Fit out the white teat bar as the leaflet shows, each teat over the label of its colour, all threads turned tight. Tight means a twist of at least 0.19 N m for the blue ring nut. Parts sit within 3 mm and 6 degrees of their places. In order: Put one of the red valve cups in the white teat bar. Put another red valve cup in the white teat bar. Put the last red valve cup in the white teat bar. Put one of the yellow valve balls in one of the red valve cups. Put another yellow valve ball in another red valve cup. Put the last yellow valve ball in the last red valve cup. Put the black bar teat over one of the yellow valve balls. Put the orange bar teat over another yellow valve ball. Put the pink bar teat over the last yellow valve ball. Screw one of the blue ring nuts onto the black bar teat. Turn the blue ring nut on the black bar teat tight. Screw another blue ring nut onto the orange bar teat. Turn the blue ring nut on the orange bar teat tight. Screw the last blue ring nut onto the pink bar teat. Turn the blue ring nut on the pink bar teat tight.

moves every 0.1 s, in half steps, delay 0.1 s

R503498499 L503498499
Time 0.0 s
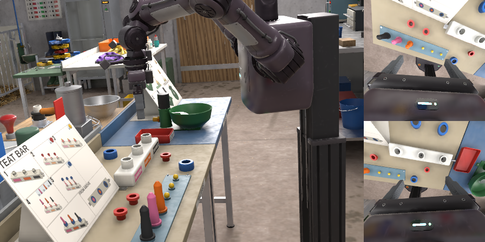C517 R455591666500600500493500600110e511511716 L461595583500600500493500600110e516514533

R503496499 L503496499
R503488499e496490495 L503488499e495490504
R503476499e495476497 L503476499e495476504
R503464499e495464497 L502464501e495466504
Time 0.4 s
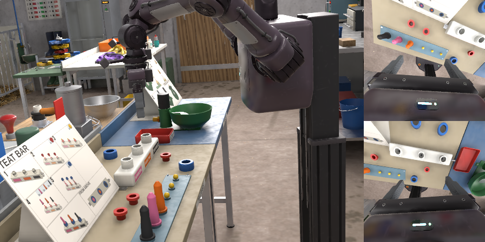C517 R455588666500600500493500600110e512509715 L460592583500600500493500600110e516511533

R503456499e496460495 L503456499e495460504
R503448499e499456494 L503448499e500456504
R503448499e499458494 L503448499e500458504
R503454499e496460495 L503456499e497462505
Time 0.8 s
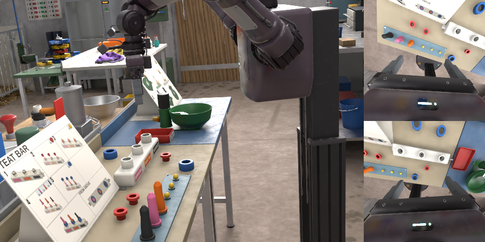C517 R455579665500600500493500600110e512502715 L460583583500600500493500600110e516504533

R502460501e496462495 L503460499e495462504
R502462501e495462497 L503462499e495462504
R503462499e495462497 L503460499e495462504
R503462499e495462497 L503462499e495462504
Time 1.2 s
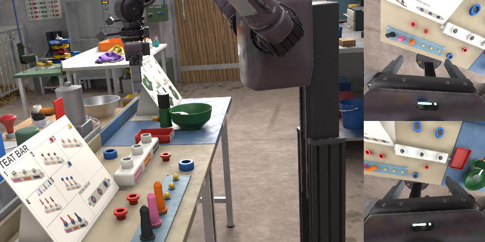C517 R455569666500600500493500600110e512490715 L460573583500600500493500600110e517493533

R503460499e495462497 L504460500e495462504
R503458499e495460497 L504460500e495462504
R503458499e496460495 L503460499e495462504
R503460499e496462495 L503460499e495462504
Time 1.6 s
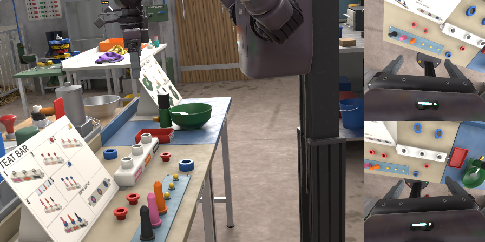C517 R455560666500600500493500600110e512482715 L461564583500600500493500600110e517484533

R503462499e495462497 L503460499e495462504
R504458500e495460497 L503458499e495460504
R504458500e495460497 L503458499e495460504
R503458499e496460495 L503458499e495460504
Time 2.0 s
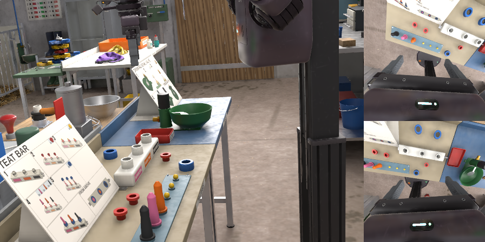C517 R455551666500600500493500600110e512473715 L460555583500600500493500600110e516475533

R503462499e494462494 L503462499e495462504
R503470499e492464497 L503472499e492466502
R503484499e492478497 L503484499e492478502
hold
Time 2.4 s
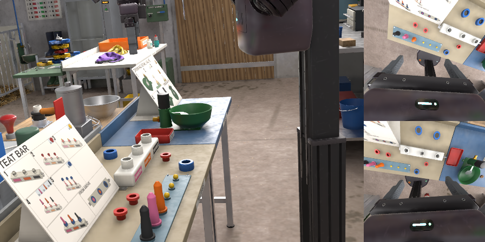C517 R455545666500600500493500600110e511465716 L461549583500600500493500600110e516468533

hold
hold
hold
hold
L504498500 B500501502
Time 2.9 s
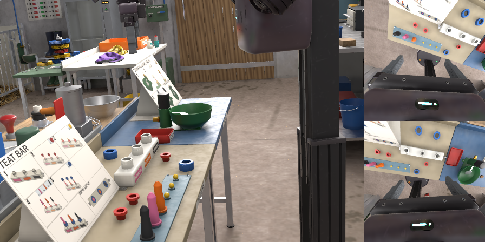C517 R455545666500600500493500600110e511465716 L460549583500600500493500600110e516468533

B502504510
B505508522
B508513536
B510518548
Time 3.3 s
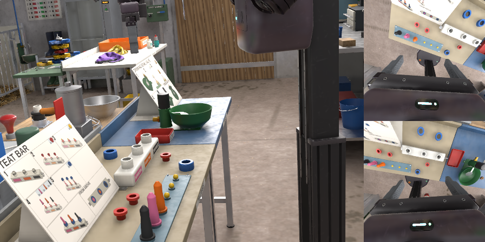C517 R452545659500600500489500599110e504465708 L462548577500600499489501599110e520468526

B512522557
B514525564
B515527570
B514528573
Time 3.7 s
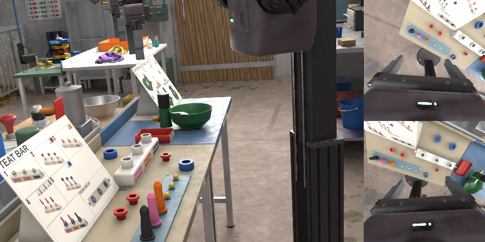C517 R443545624500600500471500596110e485465681 L467549545500600500471500596110e536468506

B514528574
B514527572
B514526567
B512523560
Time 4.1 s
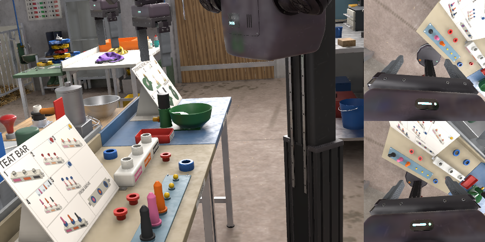C517 R442545587500600500453500588110e473465656 L481549514500600500452500588110e553468491

B511520552
B508515541
B506511529
B503506516
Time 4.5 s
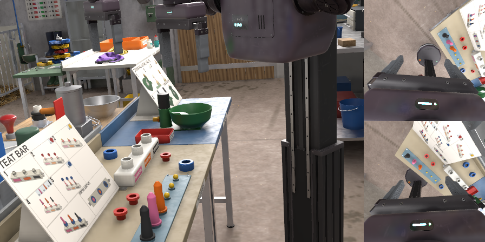C517 R447545553500600501438499578110e465465626 L498549488500600500438500578110e574468479

hold
hold
hold
hold
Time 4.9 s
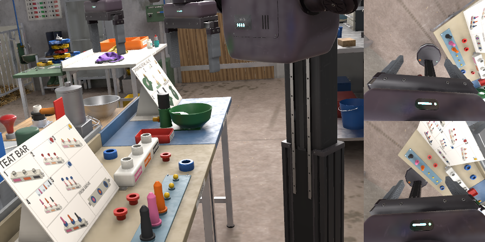C517 R447545552500600500437500577110e464465625 L500549488500600500437500577110e574468479

hold
hold
hold
hold
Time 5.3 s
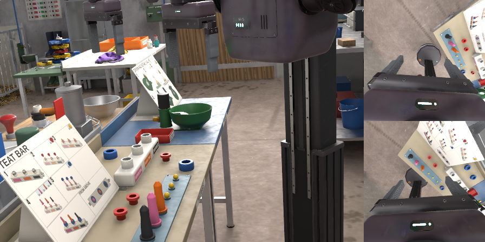C517 R447545551500600500437500577110e464465625 L500549487500600500437500577110e574468479

hold
hold
R498520506500498500460 L510500492
R496544507500494500460 L519500481
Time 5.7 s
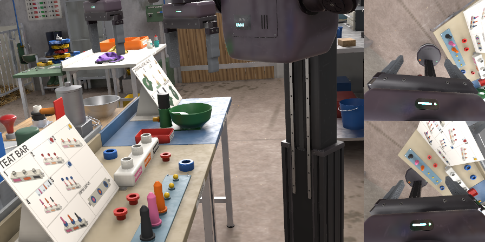C517 R447545551500600500436500577110e464466625 L500549487500600500437500577110e575468478

R492572512500488500460 L526500471
R489590514500484500500 L529498466
R489602517500482500500 L527498472
R489604517499480502460e458564499 L519498481
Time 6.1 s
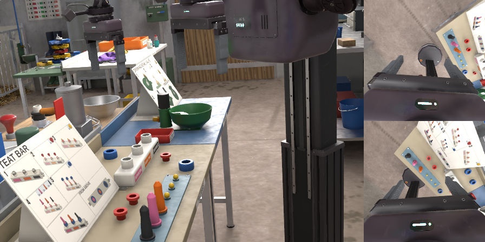C517 R445563554500600501429500571096e457474625 L505549481500600500437500577110e581469476

R489606517499478502469e456576498 L511500490
R489606514498476499500e462576497
R490606512498476499500e468576491 L502498504
R492606512499476502500e473574490
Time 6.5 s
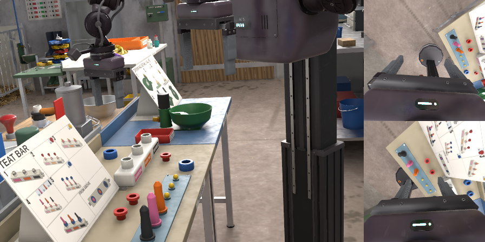C517 R442584556500600500419500559070e450487626 L507549479500600500437500577110e582469476

R495606511499476502500e478574490
R496606509499476502500e483570486
R495606508499476502500e486572484
R496606507500476500500
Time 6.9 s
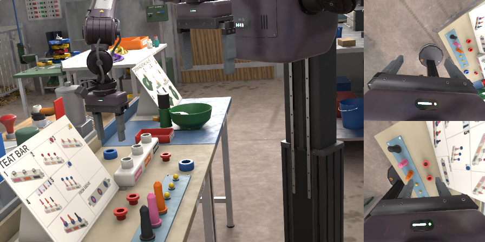C517 R440611559500600500409500541058e445507623 L507549479500600500437500577110e582469476

R498606506500478500500e495566471
R500606504499480502500e499578480 Le492502502
R500598504499482502500e503578485
R500588504500486500500e506564475
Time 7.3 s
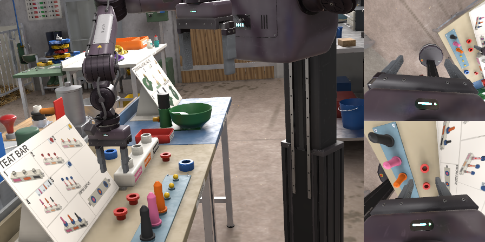C517 R439635560500600501403500525058e444523619 L507549479500600500437500577110e582469476

R502566501498490499500e506540475
R502542501
R502524501499498502500
R502512501
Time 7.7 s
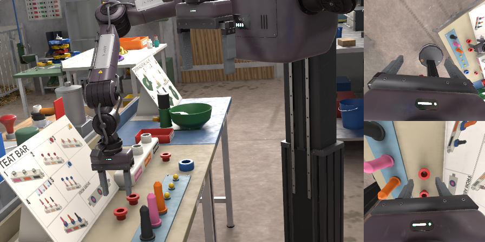C517 R439649560501600500402501519058e445529615 L507549479500600500437500577110e582469476

hold
hold
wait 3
L504498500
R504496500
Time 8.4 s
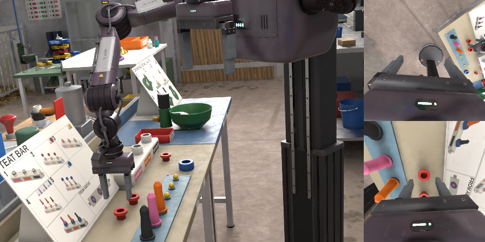C517 R439650560500600500402500519058e445529615 L507549479500600500437500577110e582469476

hold
R502498501
hold
R502502501
R504512500
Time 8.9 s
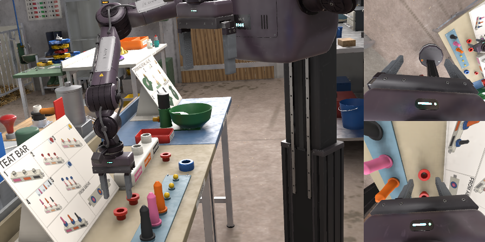C517 R439650560500600500402500519058e445530615 L507549479500600500437500577110e582469476

R504526500
R504538500
R503542499
R502534501e509532487
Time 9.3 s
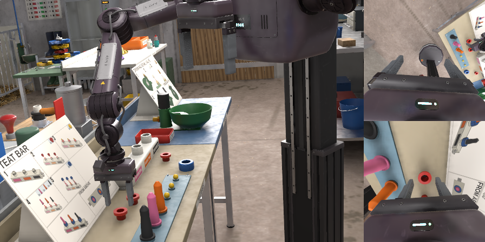C517 R440658560500600500402500519058e447535612 L507549479500600500437500577110e582469476

R502522501e508526495
R502510501
hold
hold
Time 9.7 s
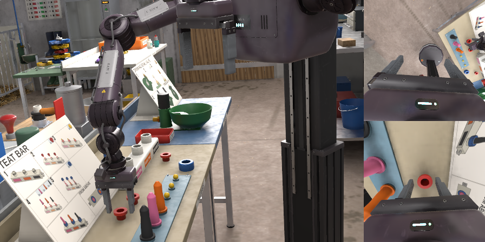C517 R440661560500600500402500519058e448538612 L507549479500600500437500577110e582469476

L503500502
R502498501500500500476
hold
hold
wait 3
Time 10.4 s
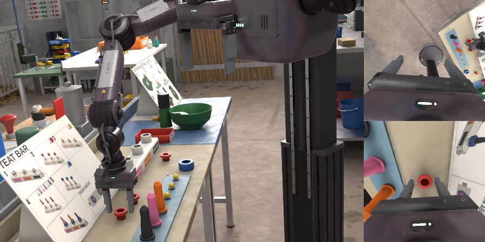C517 R440661560500600500402500519048e448538612 L507549479500600500437500577110e582469476

hold
hold
R502496501
R501478503
R501456506
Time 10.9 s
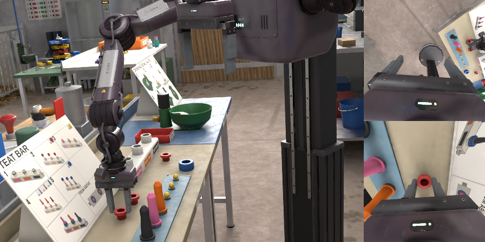C517 R440660560500600500402500519039e448538612 L507549479500600500437500577110e582469476

R504432517 L503498502
R505418532
R506424556
R509442582
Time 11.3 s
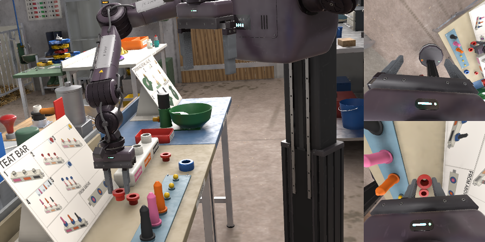C517 R440643567500600500402500519039e445527626 L507549479500600500437500577110e582469476

R510464599e509468589
R511482605
R511488605
R511490605
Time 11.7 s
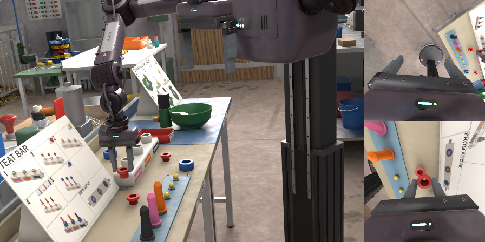C517 R442638589500600500402500519039e449522648 L507549479500600500437500577110e582469476

R508490605
R510492606
R513492606
R513490606
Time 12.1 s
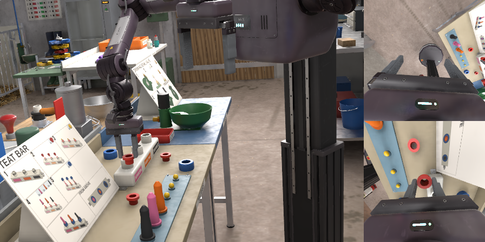C517 R444636613500600500402500519039e462520669 L507549479500600500437500577110e582469476

R511488605
R509490604
R511490605
R511490605
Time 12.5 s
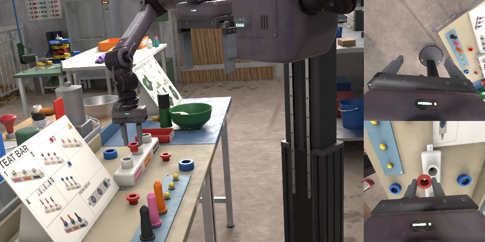C517 R446634636500600500402501519039e480519684 L507549479500600500437500577110e582469476

R509490604
R510490606
R510490606
R511490605
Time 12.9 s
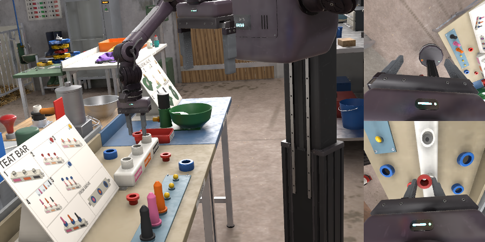C517 R447632660501600500402501519039e495515692 L507549479500600500437500577110e582469476

R509490604
R510490602
R509490596e535490508
R509492586
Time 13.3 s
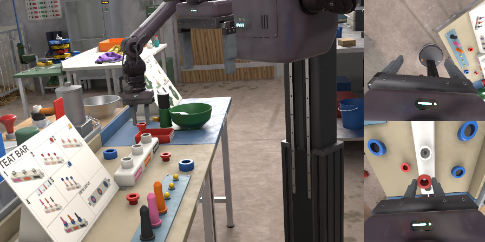C517 R449630682500600500402500519039e504512694 L507549479500600500437500577110e582469476

R508500562
R507506538502500501500
R504508519
R503506509
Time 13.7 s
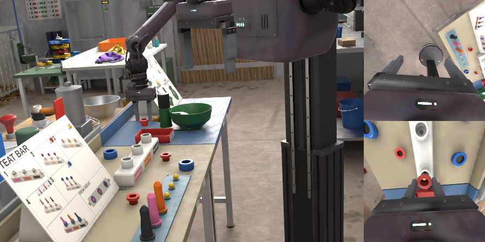C517 R450631692500600500402500519039e506511694 L507549479500600500437500577110e582469476

R502502504
hold
hold
hold
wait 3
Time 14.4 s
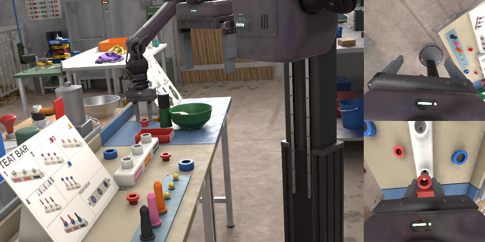C517 R450632693500600500402500519039e505511694 L507549479500600500437500577110e582469476

R504500498
hold
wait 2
R502512501
R502526501
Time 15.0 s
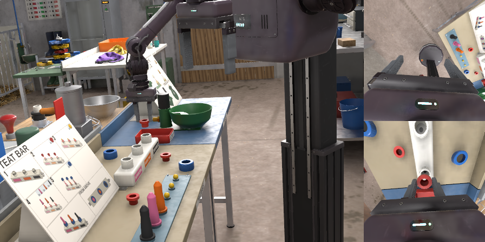C517 R450633693500600500402500519039e504512694 L507549479500600500437500577110e582469476

R500534500
R500536500499500502500
R503532499
R503526499
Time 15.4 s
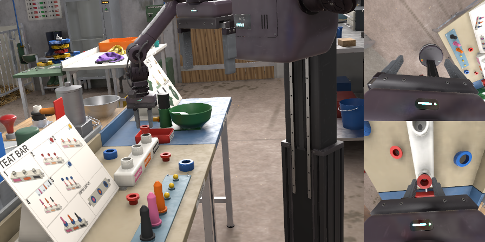C517 R450640693500600500402500519039e500514693 L507549479500600500437500577110e582469476

R503522499
R503518499e488516497
R503508499
hold
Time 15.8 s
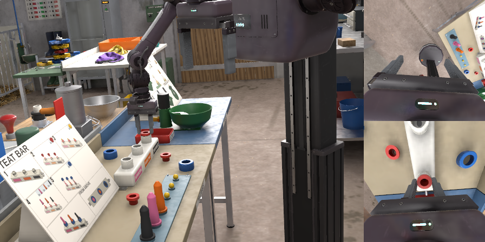C517 R450645693500600500402500519039e497517692 L507549479500600500437500577110e582469476

hold
R503500499500500500519
hold
hold
hold
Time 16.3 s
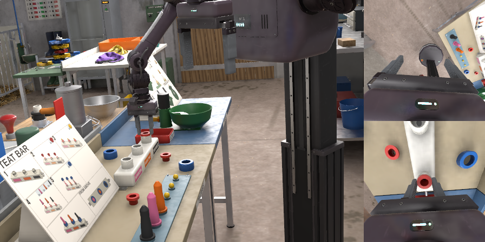C517 R450645693500600500402500519047e497517692 L507549479500600500437500577110e582469476

R503498499
hold
R504488500500502500500
R503470499500504500500
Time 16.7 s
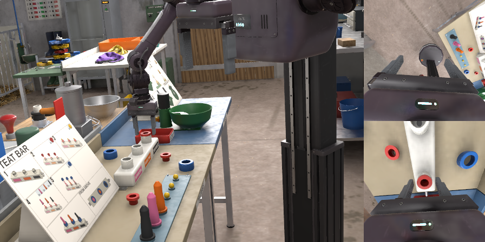C517 R450645693500600500402500519058e498517693 L507549479500600500437500577110e582469476

R512462489500510500500
R527464470500522500500
R536482455500530500500
R540506452500532500500
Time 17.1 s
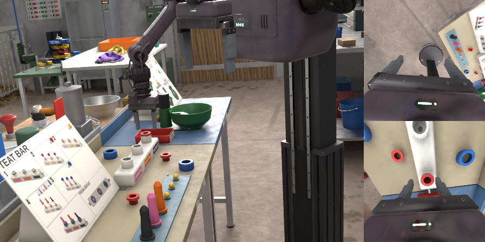C517 R453638688500600500405500531058e506514694 L507549479500600500437500577110e582469476

R540520452500532500500e520518506
R539524451500532500500
R541524451500532500500
R543526452500530500500
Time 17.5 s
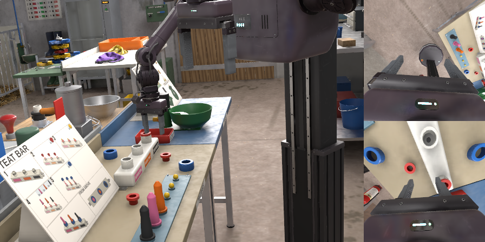C517 R461643678500600500415500553058e509518695 L507549479500600500437500577110e581469476

R537524457499524502500
R524520470497514501500e503518499
R514516485498506499500
R508512495
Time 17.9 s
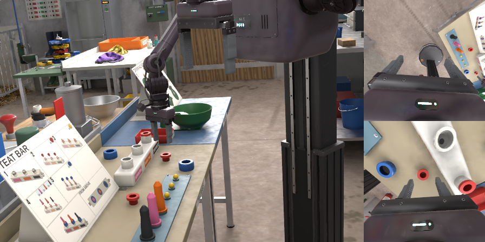C517 R468648670500600500424500565058e510521695 L507549479500600500437500577110e581469476

R504508498
hold
hold
hold
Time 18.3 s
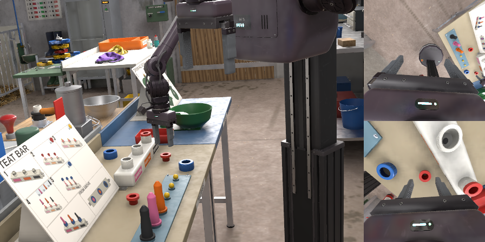C517 R468650669500600500425500566058e509522695 L507549479500600500437500577110e581469476

R503508502
R498518506502500501500e434478488
R498530506e366454468
R503542499e355472452
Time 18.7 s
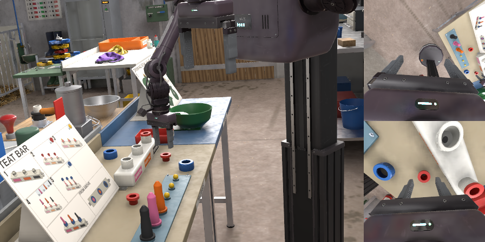C517 R468654670499600501424499566058e494517691 L507548479500600500437500577110e581469476

R505540496
R504528498
R507514500
hold
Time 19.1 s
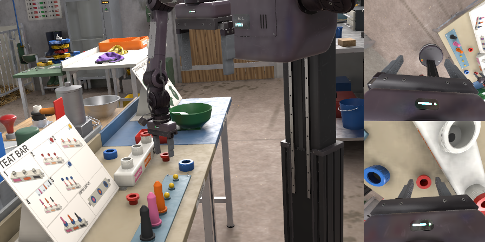C517 R468661670500600500424500565058e479517684 L507549479501600500437500577110e582469476

R503498502500500500500
hold
hold
hold
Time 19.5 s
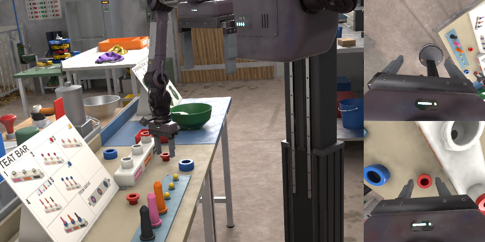C517 R469661670500600500424500566058e478517684 L507549479500600500437500577110e582469476

hold
R501498498
hold
hold
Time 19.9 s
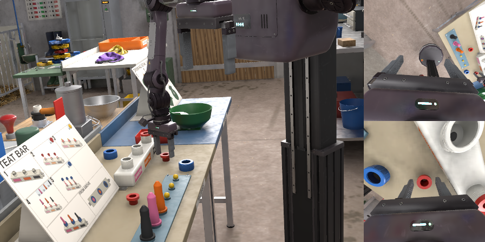C517 R468661670500600500424500565058e478517684 L507549479500600500437500577110e582469476

hold
R502498501500500500476
hold
hold
hold
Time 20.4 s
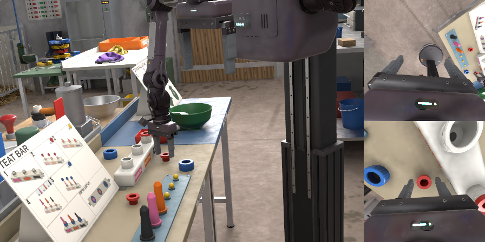C517 R468661670500600500424500565052e478517684 L507549479500600500437500577110e582469476

hold
hold
hold
R503488499
R503472499
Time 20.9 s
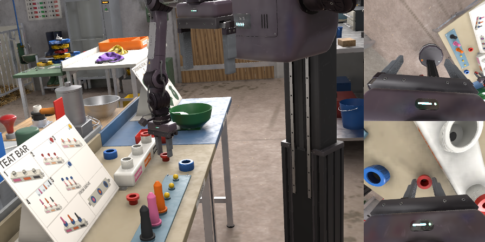C517 R468661670500600500424500565040e480517684 L507549479500600500437500577110e582469476

R498450499e536466521 Le497502501
R493428496e535446516
R481418493e541448514
R465418484
